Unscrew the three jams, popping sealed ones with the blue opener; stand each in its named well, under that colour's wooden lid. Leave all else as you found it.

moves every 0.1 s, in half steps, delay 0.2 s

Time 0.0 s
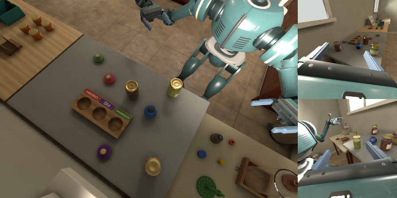C566 R520623409546507411411496454110e546667486 L605612281400507495497536593110e701662316

hold
R500496500 L500494500
R500482500e500482500 L500482500e500482500
R500464500e500464500 L500466500e499466502
R500454500e498454499 L500454500e500454500
R500448500e496452500 L500448500e501450494
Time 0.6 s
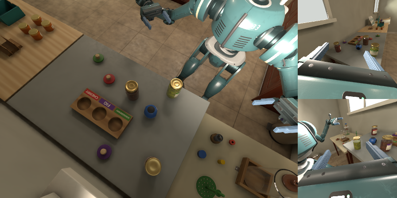C566 R520620409546507411411496454110e545666486 L605609281400507495497536593110e701660315

R500452500e497454501 L500452500e500454496
R500458500e500458500 L500458500e500458500
R500458500e500458500 L500458500e500458500
R500464500e503462499 L500464500e501462503
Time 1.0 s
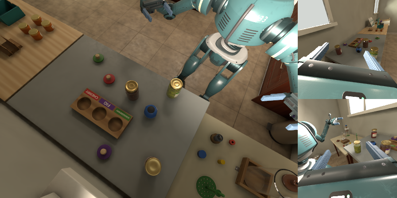C566 R520609409546507411411496454110e545656486 L605598281400507495497536593110e701650315

R500478500e507472500 L500478500e499474509
hold
hold
hold
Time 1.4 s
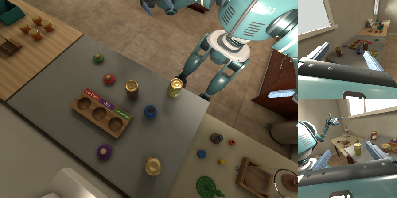C566 R520603409546507411411496454110e545647486 L605591281400507495497536593110e701642316

hold
hold
R501500498
R499504490507502500500
R497510477518504497500e485486503
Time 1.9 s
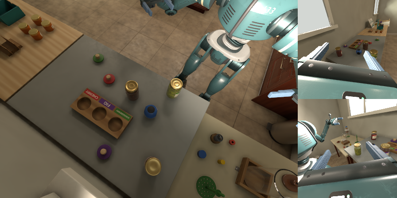C566 R520603409546507411411496454110e546647486 L605592281400507495497536593110e701642316

R494518462531508495500e473478503
R491528448541514494500e465466505
R487536444550522494500e458454508
R482542443553530496500e455446511
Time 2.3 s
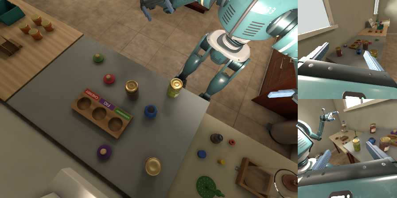C566 R519606402542521412409506458110e542644486 L605592281400507495497536593110e701642316

R474544450553538501500e455438513
R468542460548546505500e460432514
R462538471541550510500e464426514
R457532482532550512500e470428515
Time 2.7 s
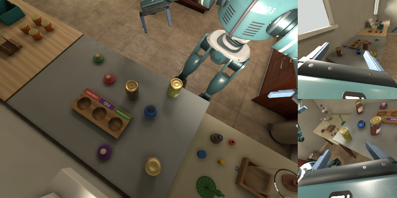C566 R515615391522554419403519487110e532633488 L605592281400507494497536593110e701642316

R457522491521548515500e479430516
R460514497514542515500e485436514
R466508503510536515500e490446513
R474502505504528514500e497460510
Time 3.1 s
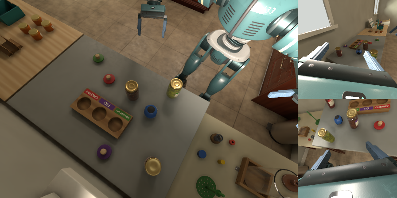C566 R506621387488571430404509526110e526617491 L605592281400507494497536593110e701642316

R484500504499518509500e500472507
R489500503500510504500e500484504
Re499492502
hold
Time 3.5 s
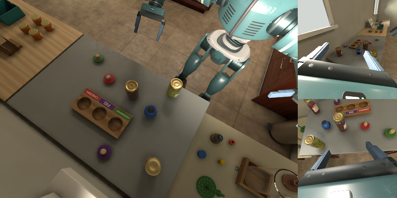C566 R501622388470571436410500543110e525608494 L605592281400507495497536593110e701641316

hold
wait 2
L495504501500502500500
L489510503499504497500e491502495
L482516503499506495500e484504491
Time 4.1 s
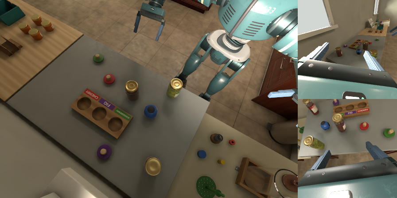C566 R500622388469570436410500544110e525607494 L605592281400507495497536593110e701641316

L474522505500508493500e479502488
L465528508499510490500e474502485
L460534514497514489500e469502482
L453538517496516486500e465500480
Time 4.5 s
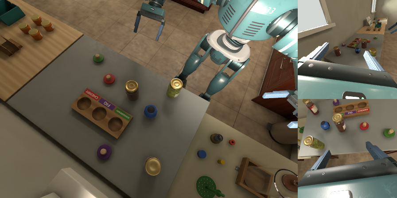C566 R500622388469571436410500544110e525607494 L601595282401510499503537593110e698642314

L447542523494520483500e460498477
L444546528492522482500e454496476
L441550533489524480500e451494474
L441552537486526476500e450488471
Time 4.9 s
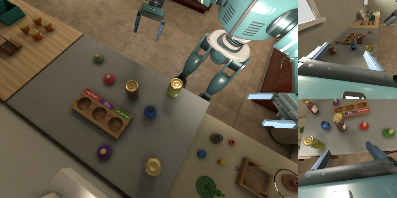C566 R500622388469571436410500544110e525607494 L590603285403521511519539590110e690642310

L441554542485528475500
L444556544483530474500
L450558545479532472500
L459560543476532470500e445468470
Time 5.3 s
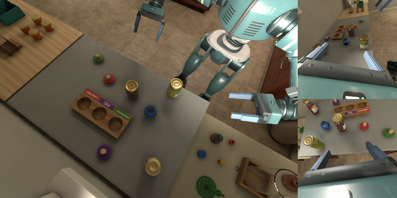C566 R500622388469571436410500544110e525607494 L577615294412539527543542580110e679640304

L466560538472532468500e448462470
L475556532472530468500e448460474
L481556524471528467500e449458477
L490552513468528467500e452454479
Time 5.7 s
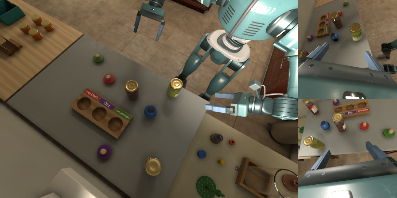C566 R500622388469571436410500544110e525607494 L567628303432563537570541559110e667633297

L498548503468526467500e456454481
L506542494470522468500e461452484
L511534485470520468500e466454487
L513526478471518469500e469454489
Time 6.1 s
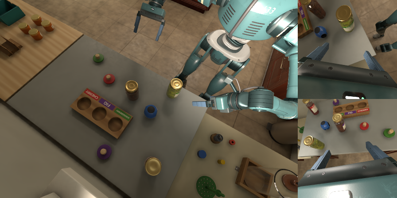C566 R500622388469571436410500544110e525607494 L565639306458585532589531533110e656624293

L515522474474514473500e475460492
L516516472476510477500e481464493
L517508475480508479500e482466494
L514504476482508483500e486472496
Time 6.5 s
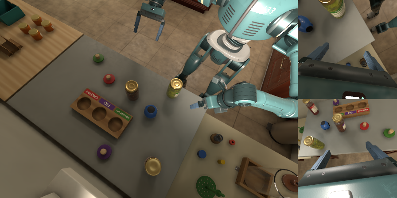C566 R500622388469571436410500544110e525607494 L567645303481596518597517516110e649614290

L512502479486506485500e489478498
L509502484490502489500e491484499
L506500490494502494500e496492500
Le498494499
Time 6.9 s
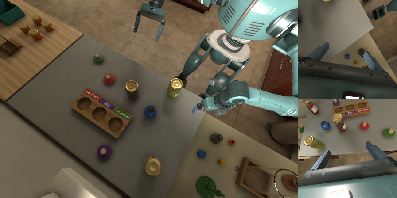C566 R500622388469571436410500544110e525607494 L571647297497600502600502508110e646608289

hold
hold
hold
B506499492
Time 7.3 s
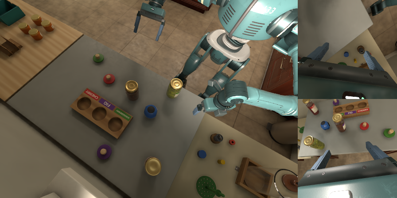C566 R500622388469571436410500544110e525607494 L572647295500600500600500507110e645606289

B519496477
B534493460
B546490446
B552488438
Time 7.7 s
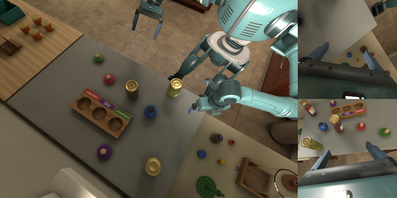C566 R495621391466570438412500548110e524607495 L562647296500600500600500502110e639606287

B552487438
B545489446
B534492458
B520495474
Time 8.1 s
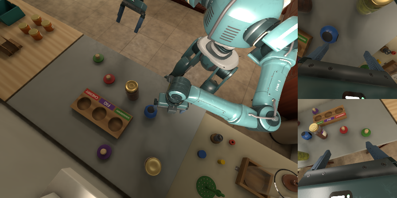C566 R473622405455571445422500563110e521607502 L521648299500600500599500484110e597606277

hold
hold
R504498500
hold
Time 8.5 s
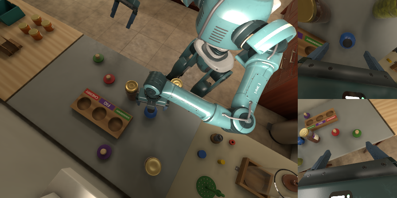C566 R466622412452571448427500568110e520607507 L507647303500600500597500477110e576606276

hold
hold
L500500500
hold
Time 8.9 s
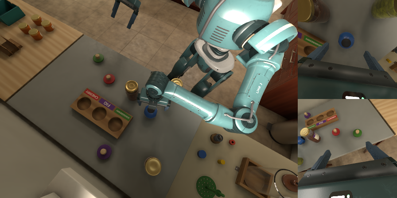C566 R467622412452571448427500568110e521607507 L508647303500600500597500478110e577606276

hold
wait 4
L500514500500500500484
L498532499
L497554501
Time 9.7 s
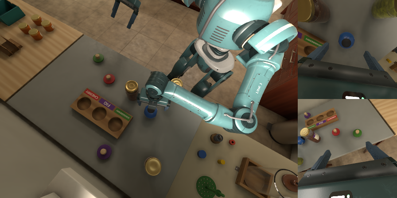C566 R467622412452571448427500568110e521607507 L508648303500600500597500478110e577606276

L496570502
L497576501
L496572500
L497562501
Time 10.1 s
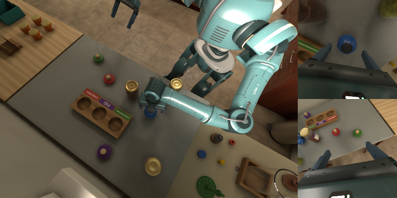C566 R467622412452571448427500568110e521607507 L508660303500600500597500478094e578611276

L499550502
L500534500
L500520500
L500508500
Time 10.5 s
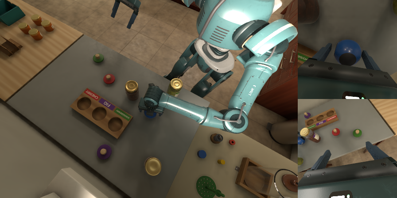C566 R467622412452571448427500568110e521607507 L507673303500600500597500478094e578616278

hold
hold
hold
R500500500500500500490 L501500498500498500460
hold
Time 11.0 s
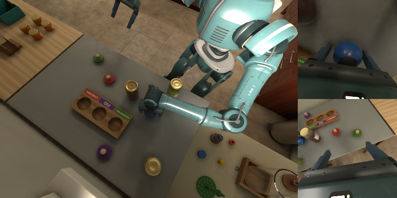C566 R467622412452571448427500568110e521607507 L507675303500600500597500478094e578617278

L500500500500500500500
hold
hold
hold
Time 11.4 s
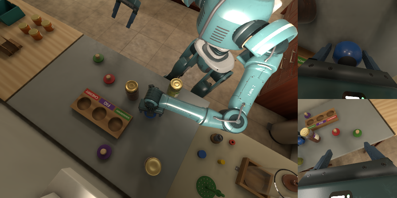C566 R467622412452571448427500568100e521607507 L507675303500600500598500478094e578617278

hold
hold
hold
hold
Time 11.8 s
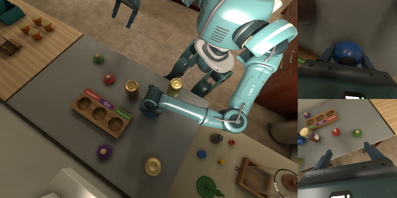C566 R467622412452571448427500568100e521607507 L507675303500600500598500478068e578617278

R503502495498496499500
R512502484497492501500 L500498500
R524506470493484500500 L500496500
R536508454489474498500 L498492499
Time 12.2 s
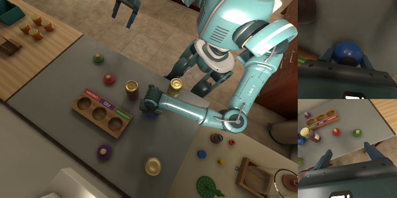C566 R467622412452570448426500568100e521607507 L507675303500600500598500478067e578617278

R544510445487468499500 L500490500
R546510441488466500500 L500492500
R549512440488466500500 L500492500
R549510440487466499500 L500490500
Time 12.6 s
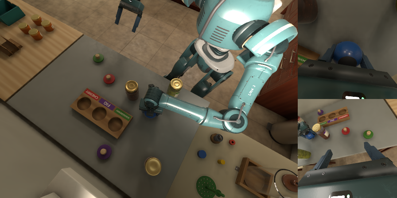C566 R473623404461567437417504556100e520612505 L507674303500600500598500478067e578617278

R549512443487464499500 L500490500
R549510443487464499500 L500492500
R549510443487466499500 L500492500
R548510445487466499500 L500492500
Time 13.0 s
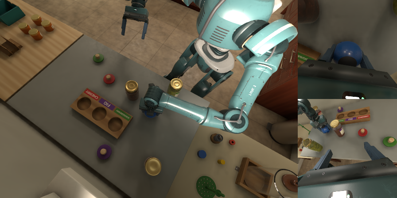C566 R485626390482560422404509528100e517622498 L507672303500600500598500478067e578616278

R547510447487466499500 L500492500
R549510448487466499500 L499492502
R550510446487466499500 L500490500
R550510446487466499500 L500490500
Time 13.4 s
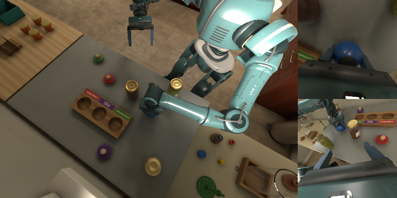C566 R495628377504551414401511501100e514632489 L507670303500600500598500478067e578616278

R549510448487466499500 L500492500
R548510449488468500500 L500492500
R550510450488466500500 L500492500
R550510450487466499500 L500492500
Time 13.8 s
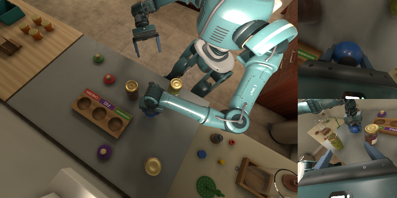C566 R506631366527543414404510475100e512640477 L507669303500600500598500478067e578615277

R548510449487466499500 L500492500
R548510449487466499500 L500490500
R549510452488468500500 L500490500
R548510454488468500500 L500492500
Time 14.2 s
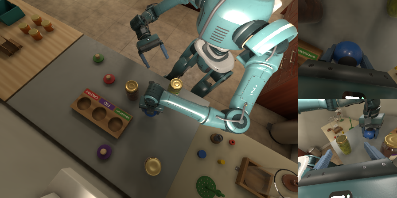C566 R517633354549534420414506450100e511647463 L507667303500600500598500478067e578614277

R541510461489472498500 L500494500
R528506472492480498500 L500496500
R516504484496488500500 L500496500
hold
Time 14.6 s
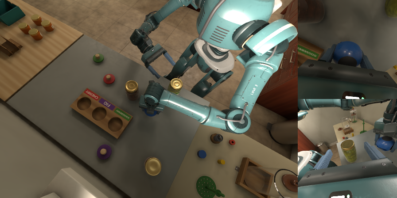C566 R527635344567527431428502430100e511650448 L507665303500600500598500478067e578613277

R501500498
hold
hold
hold
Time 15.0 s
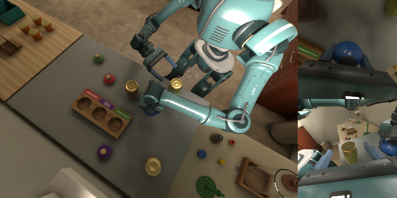C566 R529636342571526434432500427100e511650444 L507665303500600500598500478067e578613277

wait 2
R506514494
R515530486
R530552473
R541570466
R543576462
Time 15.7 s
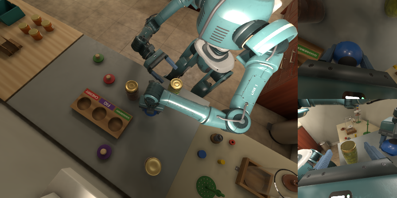C566 R531639341571526434432500427100e512652444 L507665303500600500598500478067e578613277

R542572464e537526476
R537560468e535522476
R531546471
R521530480499500502500
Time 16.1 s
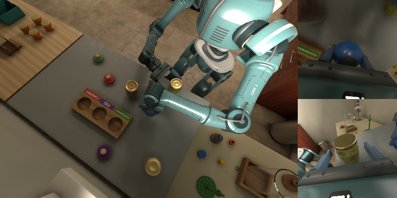C566 R539655333571526434432500427100e520657439 L507665303500600500598500478067e578613277

R513518489
R505508496
hold
hold
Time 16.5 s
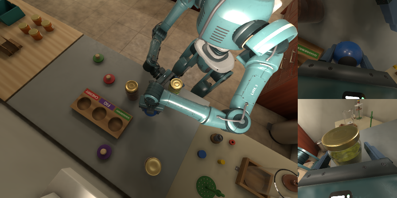C566 R544662328571526434432500426100e524659436 L507665303500600500598500478067e578613277

R500500500500500500460
R500500500500500500460
R500500500500500500460
R500498500500500500467
hold
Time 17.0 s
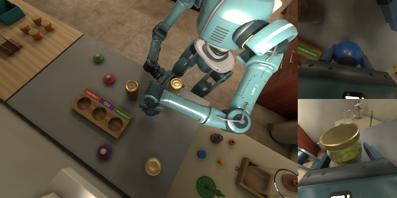C566 R545663328571526434432500427091e524659436 L507665303500600500598500478067e578613277

hold
hold
R500500500
R500498500 L501496503
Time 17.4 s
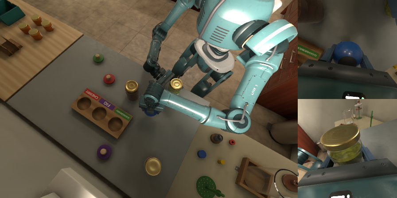C566 R545663328571526434432499427070e524659436 L507665303500600500598500478067e578613277

R497482501 L499488509500506500500
R492466502500504500500 L498476515500514500500
R466460506500516500500 L495456525500524500500
R439468513500530500500 L493440535500532500500
R425484517500536500500 L493434540500536500500
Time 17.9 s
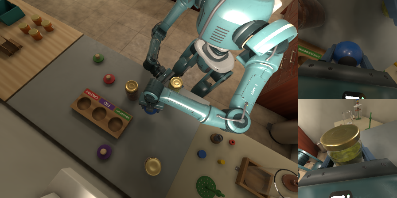C566 R543658328569526433430500428070e523659436 L507661305500600500596500471067e577612277

R428500516500536500500 L495434541500536500500
R442522512499528497500 L494434538500536500500
R463538508498518499500 L494438538500534500500e475456511
R481534505500510500500 L495452529500526500500e482456508
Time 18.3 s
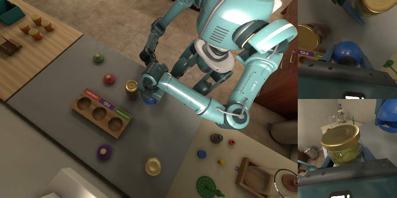C566 R528657331549526417414500449070e522659446 L505647314500600500584500446067e572606279

R496520502 L498468520501518498500e487466506
R500508500 L499484509e494478503
L499496502500502500500
hold
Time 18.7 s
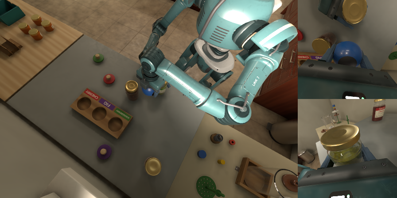C566 R524662332544526414411500454070e525660449 L504638320500600500574500432067e568598281

hold
hold
L500498500
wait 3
L505514507
L512530519
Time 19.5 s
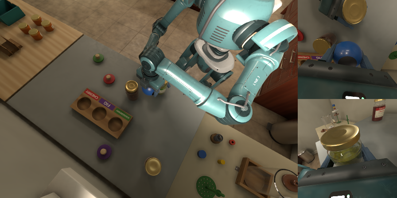C566 R524662332544526414411500454070e525660449 L504638320500600500573500432067e567597281

L521548528
L523558532
L518544524
L511524513
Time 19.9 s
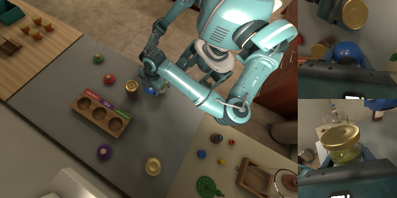C566 R524662332544526414411500454070e525660449 L507644323500600500573500432067e568600281

L506510506
hold
hold
hold
